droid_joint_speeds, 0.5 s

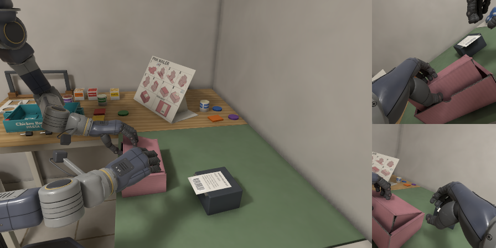R joints -64 -22 72 103 91 -48 -48, 460 -159 162, 35 62 -70, 76 24 60, 28, tips 15 25 124, 21 68 125, 4 68 125, -12 69 122, -28 71 109. L joints 58 22 -126 108 -48 -73 78, 427 19 110, 52 -1 -86, -86 2 -52, 39, tips 14 -19 125, 21 -72 126, 4 -73 125, -12 -71 121, -28 -69 109. Torso joints 620. Base. Camera 428 -674 554, 25 85 -45, 96 -26 4

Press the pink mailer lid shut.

[0.00, 0.00, 0.00, 0.00, 0.00, 0.00, 0.00, 0.71, 0.000, 0.000, 0.000, 0.000, 0.000, 0.000, 0.000, 0.000, 0.000, 0.000, 0.000, 0.000, 0.000, 0.000, 0.000, -0.14, -0.49, 0.76, 0.12, 0.54, -0.07, -0.96, 0.46, 0.000, 0.023, 0.000, 0.000, -0.018, 0.000, 0.000, -0.019, 0.001, 0.000, -0.016, 0.000, 0.000, -0.024, 0.000, 0.000, 0.000, 0.000, 0.000]
